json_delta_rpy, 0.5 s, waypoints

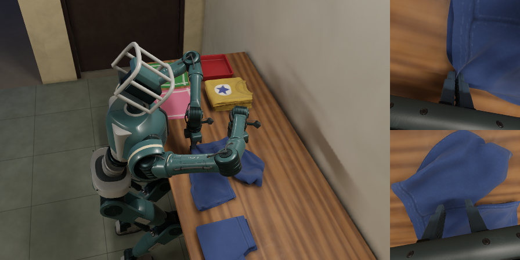R 458 -111 124, 4 -3 -100, 12 -99 3, 36. L 288 5 48, 1 0 -100, 0 -100 0, 4. Base. Camera -81 -1158 1384, 21 67 -71, 97 -26 5

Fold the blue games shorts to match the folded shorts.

{"right": {"position": {"x": 20.0, "y": 74.8, "z": -23.5}, "rotation": {"roll": -1.3, "pitch": 0.5, "yaw": 1.7}}, "left": {"position": {"x": -0.2, "y": 0.1, "z": 0.1}, "grip": 0.00}}
